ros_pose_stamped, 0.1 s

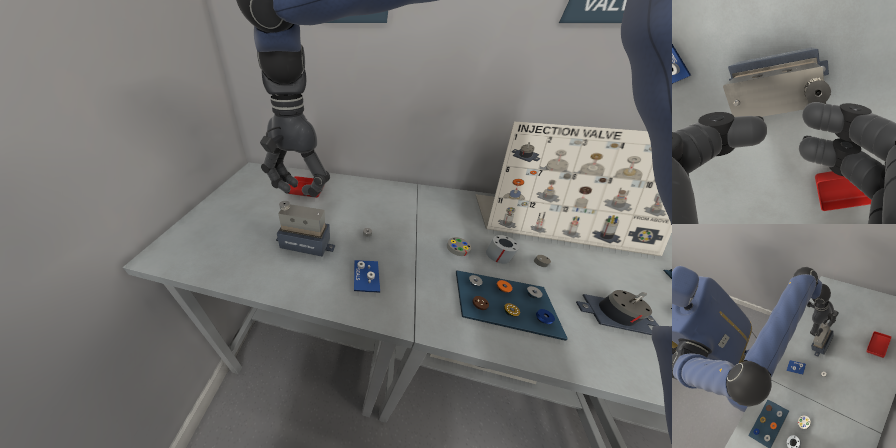R 627 118 165, 0 0 -100, 44 90 0, 26, tips 0 -25 159, 15 24 160, -15 24 160. Base. Head 3 40. Camera 141 2 478, 76 4 -65, 5 -100 0
pose: {position: {x: 0.6271, y: 0.1184, z: 0.1654}, orientation: {x: 0.226, y: 0.974, z: -0.001, w: 0.002}}
gripper: {position: 0.0264}
thumb: {thumb_x: 0.0000, thumb_y: -0.0252, thumb_z: 0.1589}
index: {index_x: 0.0152, index_y: 0.0236, index_z: 0.1603}
middle: {middle_x: -0.0152, middle_y: 0.0238, middle_z: 0.1603}
base: {forward: 0.0000, left: 0.0000, turn_left: 0.000}
head: {pan: 0.053, tilt: 0.701}

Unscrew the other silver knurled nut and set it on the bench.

pose: {position: {x: 0.6227, y: 0.1473, z: 0.1583}, orientation: {x: 0.388, y: 0.922, z: -0.001, w: 0.001}}
gripper: {position: 0.0260}
thumb: {thumb_x: 0.0000, thumb_y: -0.0251, thumb_z: 0.1589}
index: {index_x: 0.0152, index_y: 0.0235, index_z: 0.1604}
middle: {middle_x: -0.0152, middle_y: 0.0239, middle_z: 0.1604}
base: {forward: 0.0000, left: 0.0001, turn_left: 0.000}
head: {pan: 0.055, tilt: 0.701}
